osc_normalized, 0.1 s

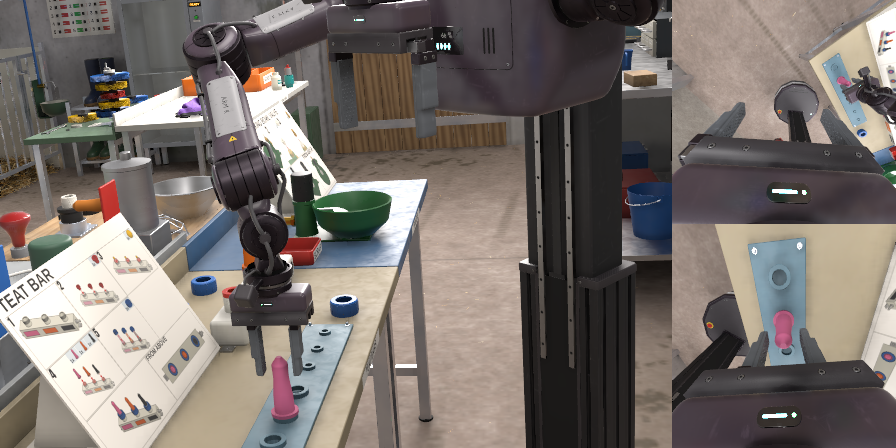R 438 -120 93, 0 0 -100, 64 -77 0, 44. L 467 183 482, 0 0 -100, 0 -100 0, 110. Base. Camera 1075 862 639, -59 -76 -28, -77 63 -9

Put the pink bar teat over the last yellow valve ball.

[0.002, -0.002, -0.039, 0.000, 0.000, 0.000, 0.19, 0.000, 0.000, 0.000, 0.000, 0.000, 0.000, -1.00, 0.000, 0.000, 0.000]
